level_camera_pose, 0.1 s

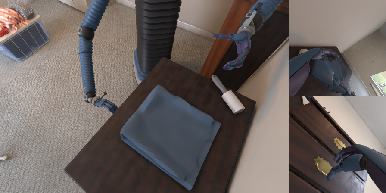R -186 922 438, 76 38 -53, 31 -93 -22, 47, tips 15 10 144, 23 72 142, 6 72 142, -10 73 137. L 307 408 469, -95 1 -30, -29 -24 93, 116, tips 15 27 139, 23 -111 142, 6 -111 142, -11 -111 137. Camera 1007, 1 85 52, 100 -1 0
R454731359576538447531407478047t500500500i500500500m500500500r500500500 L577602367405501470471476593116t500500500i500500500m500500500r500500500

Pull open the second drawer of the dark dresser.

R459734356576538447531407478038t500504500i500495500m500495500r500495500
